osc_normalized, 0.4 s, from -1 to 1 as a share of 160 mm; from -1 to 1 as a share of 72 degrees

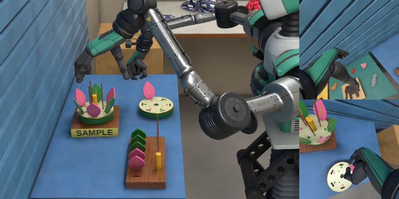R 504 -468 951, -27 28 -92, 73 -57 -38, 8, tips 17 31 106, 18 63 108, 6 44 74, -10 40 66, -21 39 60. L 556 246 1306, 1 0 -100, -100 0 -1, 96, tips 15 12 123, 21 -106 124, 4 -106 125, -13 -107 122, -28 -104 102. Base. Camera 396 1381 1831, 3 -88 -47, -100 -3 -1

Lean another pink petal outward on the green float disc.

[0.044, 0.685, 0.104, -0.013, 0.008, 0.410, 0.86, 0.000, 0.000, 0.000, 0.000, 0.000, 0.000, 0.000, 0.000, 0.000, 0.000, 0.000, 0.000, 0.000, 0.000, 0.000, 0.000, 0.000, 0.000, 0.000, 0.000, 0.000, -1.00, 0.000, 0.000, 0.000, 0.000, 0.000, 0.000, 0.000, 0.000, 0.000, 0.000, 0.000, 0.000, 0.000, 0.000, 0.000, 0.000, 0.000, 0.000]
